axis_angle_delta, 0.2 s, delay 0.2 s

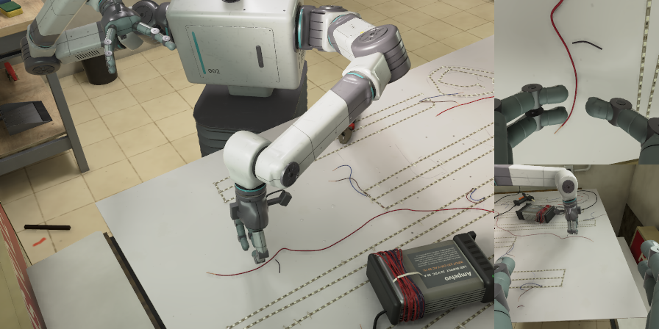R 438 -134 329, 66 65 -37, 70 -71 0, 126, tips 0 -75 146, 12 74 147, -12 74 147. L 741 183 52, 13 0 -99, 83 54 11, 16, tips 0 17 129, 12 -16 130, -12 -16 130. Camera 1434 402 875, -74 -23 -63, -24 97 -7

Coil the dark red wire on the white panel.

right position: 0.0 0.0 0.0; rotation: -0.62 -0.60 0.50 0.1
left position: 1.0 -0.3 -4.1; rotation: 0.06 0.94 0.35 7.8; gripper: 1.5; thumb: 0.0 0.0 0.0; index: 0.0 0.0 0.0; middle: 0.0 0.0 0.0
